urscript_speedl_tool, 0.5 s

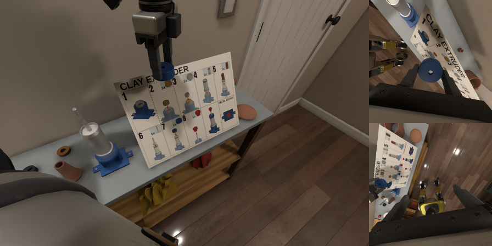R 222 -35 211, 0 100 0, 91 0 -41, 110. L -54 189 353, 0 100 0, 31 0 95, 56. Base. Head 24 49. Camera 503, 0 75 66, 100 0 0

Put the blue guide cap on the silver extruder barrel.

speedl(in_tool([0.000, 0.000, 0.000, 0.00, 0.00, 0.00]), a=5) # right
rq_move(0) # right
speedl(in_tool([-0.041, -0.037, 0.017, -0.01, 0.01, 0.04]), a=5) # left
rq_move(148) # left
set_base([0.000, 0.000, 0.000])
set_head([0.00, 0.00])
